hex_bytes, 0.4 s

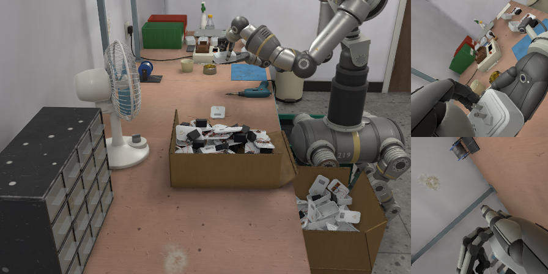R 92 567 1886, -53 -81 -25, -79 58 -20, 24, tips 47 87 62, 23 119 83, 3 130 85, -15 123 81, -34 104 70. L 84 605 1864, -21 97 9, 28 15 -95, 50, tips 11 -6 104, 18 -68 105, 4 -68 104, -8 -37 47, -18 -35 43. Camera 1533, 0 48 88, 100 1 0

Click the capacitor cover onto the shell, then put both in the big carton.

800800800800800800E0B8008008007FD8247E580B80F8037FE80D8048007F28018147F882D800800800923800800800800800800800800800800800800800800800
